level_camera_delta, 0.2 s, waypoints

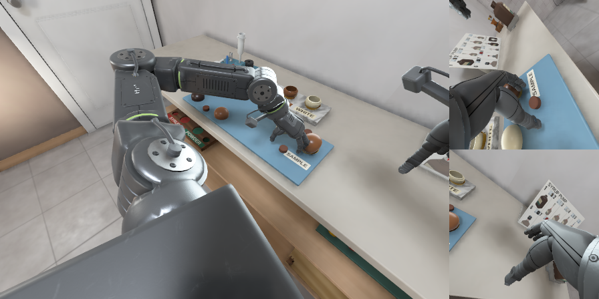R 332 238 182, 0 100 0, 88 0 47, 81, tips 13 -10 103, 18 89 104, 3 90 105, -11 90 102, -24 88 86. L 184 402 357, 9 98 18, -88 0 48, 70, tips 13 2 105, 20 -80 105, 5 -80 105, -8 -34 55, -18 -33 50. Base. Camera 444, 0 77 64, 100 0 0

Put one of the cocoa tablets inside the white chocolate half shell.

R500500500 L500511501500500499483t500490500i500511500m500511500r500500500l500500499 B500500500
